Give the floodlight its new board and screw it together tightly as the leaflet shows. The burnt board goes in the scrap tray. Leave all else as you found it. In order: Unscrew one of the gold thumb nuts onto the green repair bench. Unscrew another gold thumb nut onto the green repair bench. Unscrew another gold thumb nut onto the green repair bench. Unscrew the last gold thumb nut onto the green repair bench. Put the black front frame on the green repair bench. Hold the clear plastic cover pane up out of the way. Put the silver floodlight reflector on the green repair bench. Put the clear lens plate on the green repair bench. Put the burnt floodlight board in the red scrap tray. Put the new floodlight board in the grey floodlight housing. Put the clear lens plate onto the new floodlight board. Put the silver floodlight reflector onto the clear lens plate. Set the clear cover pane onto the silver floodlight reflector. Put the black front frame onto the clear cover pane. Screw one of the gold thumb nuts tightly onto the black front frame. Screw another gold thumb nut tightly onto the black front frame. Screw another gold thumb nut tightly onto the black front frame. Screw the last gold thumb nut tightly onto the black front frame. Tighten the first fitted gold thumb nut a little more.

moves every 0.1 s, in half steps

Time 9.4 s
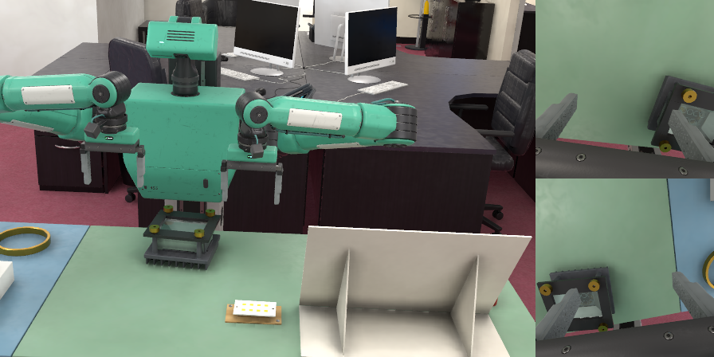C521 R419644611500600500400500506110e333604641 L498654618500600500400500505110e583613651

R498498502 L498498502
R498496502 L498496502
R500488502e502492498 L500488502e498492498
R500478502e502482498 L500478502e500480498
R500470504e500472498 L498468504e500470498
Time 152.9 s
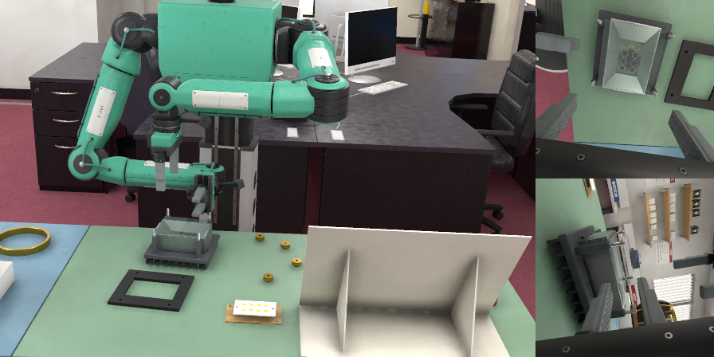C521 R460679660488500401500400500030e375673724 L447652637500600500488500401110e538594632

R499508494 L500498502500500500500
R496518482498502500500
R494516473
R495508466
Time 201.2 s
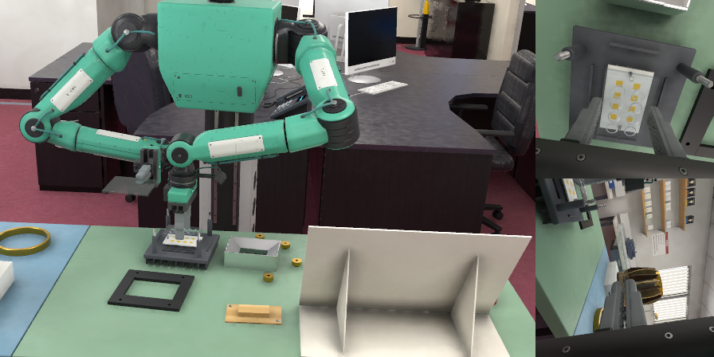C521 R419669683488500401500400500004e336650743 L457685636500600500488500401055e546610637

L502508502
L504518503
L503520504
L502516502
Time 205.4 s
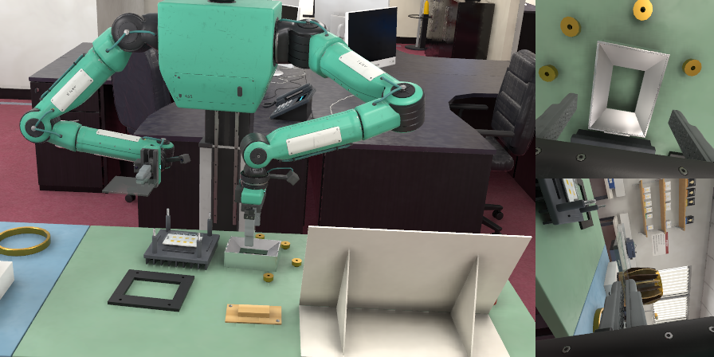C521 R419669683488500401501400500004e336650743 L500682631500600500489500401110e586603651

L506560501
L500538502
L501518504
L500504502
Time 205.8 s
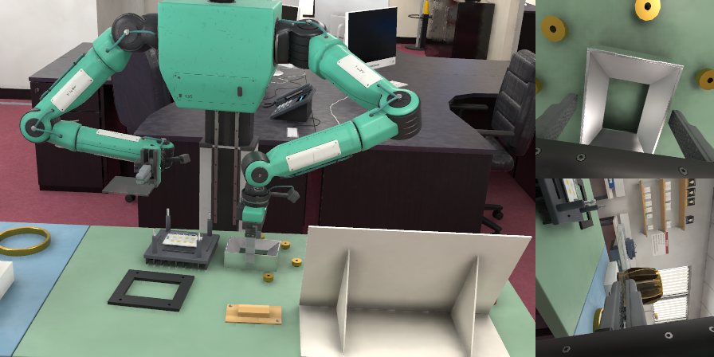C521 R419669683488500401501400500004e336650743 L501694631500600500489500401110e585607651

hold
L500498502500502500460
L500498502500502500460
L500498502500500500460
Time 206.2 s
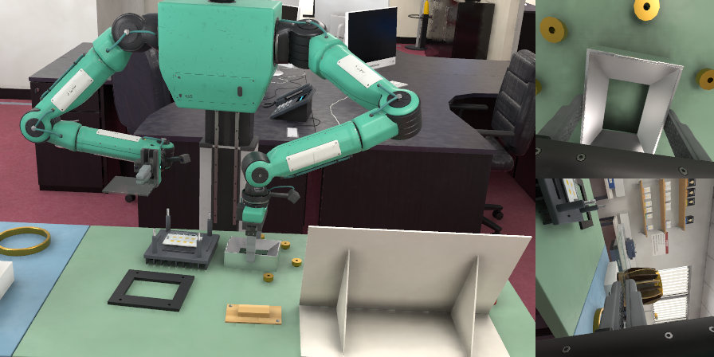C521 R420669683488500401501400500004e336650743 L501694631500600500488500401090e585607651

L500498502500500500490
L500498502500500500490
L500498502500500500490
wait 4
L496472503
L492444501
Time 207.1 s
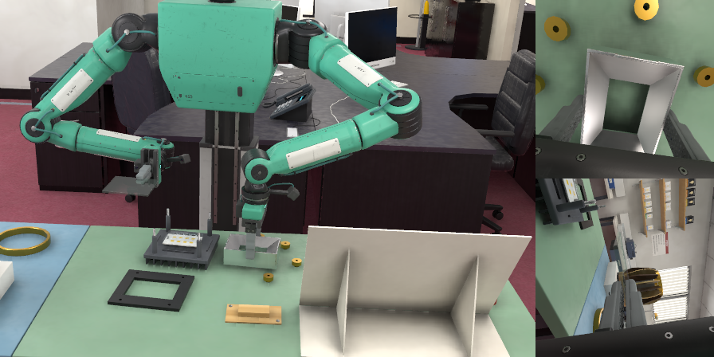C521 R420669683488500401501400500004e336650743 L501690631499600500488500401089e585606651

L484420502
L478408505
L475404505
L469414506e479458479
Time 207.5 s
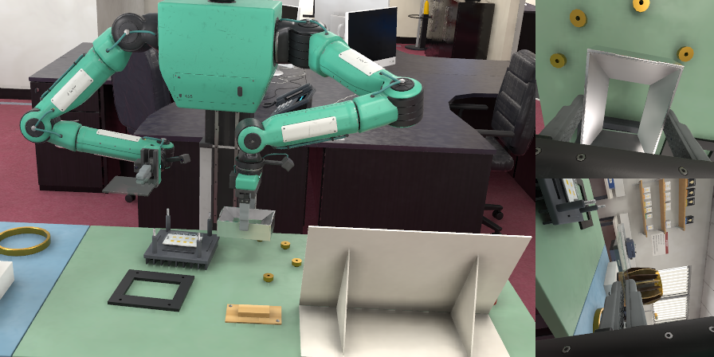C521 R419669683488500401501400500004e336650743 L496671631499600500488500401089e585599648

L449438509
L425460512
L409474514
L401476513
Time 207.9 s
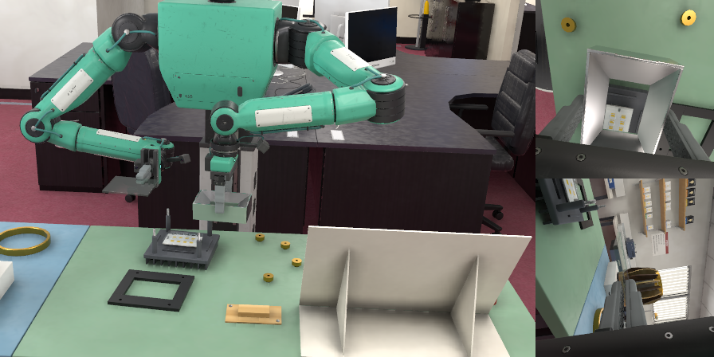C521 R419669683488500401501400500004e336650743 L479663633500600500488500401089e572595641

L399484516
L403494515498500500500
L419518513
L441540510
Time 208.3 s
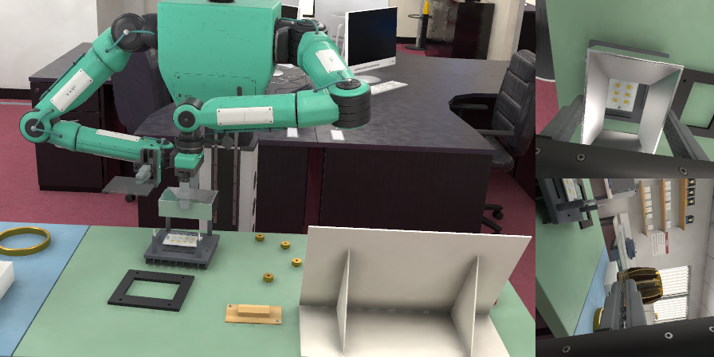C521 R419669683488500401500400500004e336650743 L459664635500600500488500401089e552597635

L469568506
L491584505
L503574504
L504550501
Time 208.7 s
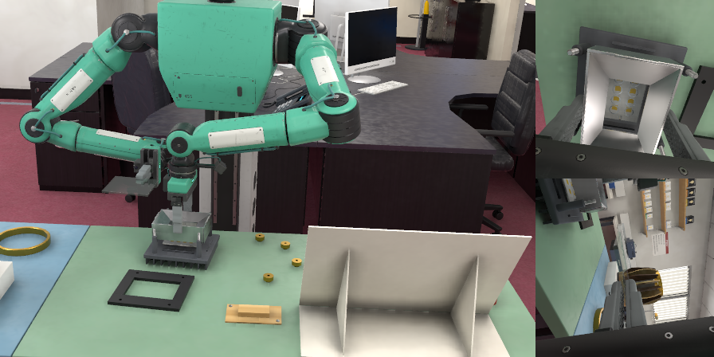C521 R419669683488500401500400500004e336650743 L456680635500600500488500401089e546606636

L502524502
hold
hold
hold
hold
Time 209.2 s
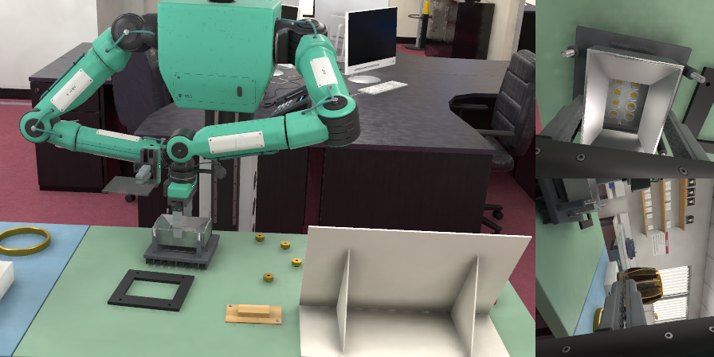C521 R419669683488500401500400500004e336650743 L456682636500600500488500401089e546608636

L504504501503502496500
L504510501507502491500e483496496
L504510503
L502506502
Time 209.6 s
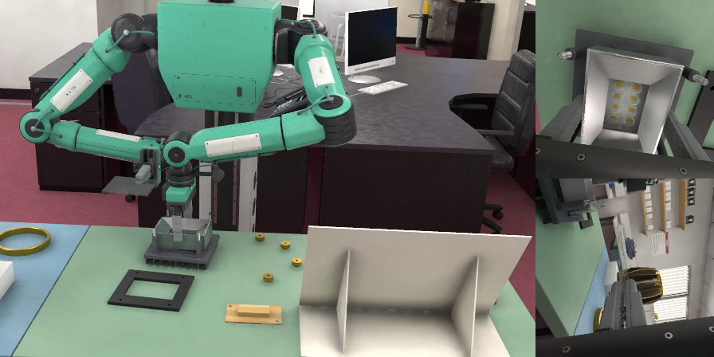C521 R419669683488500401500400500004e336651743 L457684636504600503487503401089e544608636

L500504500
L498500498
L500500500498500502500
L502502502495500507500
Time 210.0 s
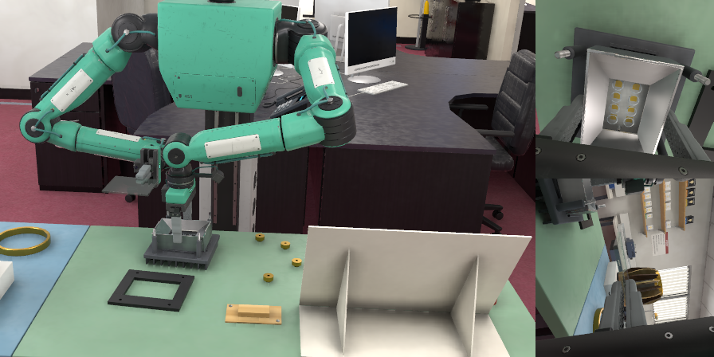C521 R419669683488500401500400500004e336650743 L457685635503600502487503401089e544608636

L502506502495500507500
L504506501497500504500
hold
L502500502
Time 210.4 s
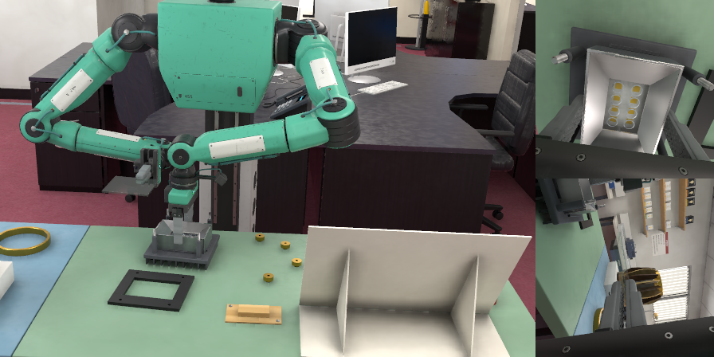C521 R419669683488500401500400500004e336650743 L457686636500600500487500401089e546609636

hold
hold
L502500502500500500521
hold
hold
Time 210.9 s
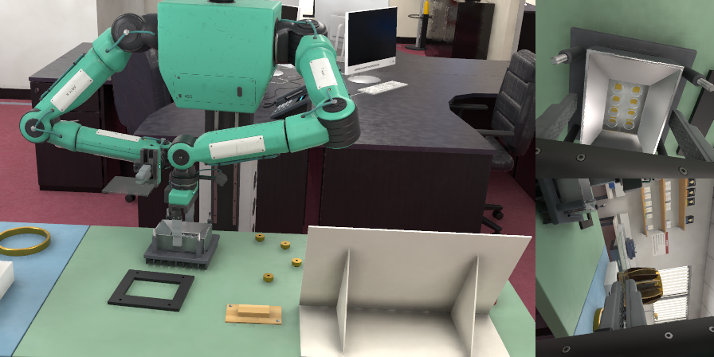C521 R419669683488500401500400500004e336651743 L457686635500600500487500401110e546609636

hold
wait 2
L502470502
L500438502
R500496502 L492414503
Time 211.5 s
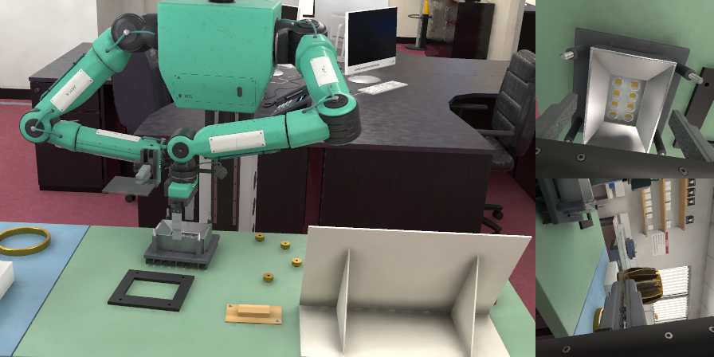C521 R419669683488500401500400500004e336650743 L457680635500600500487500401110e547606636

L480402505
L469396506500500498500
R504498499 L461402507
R520494485 L465420509
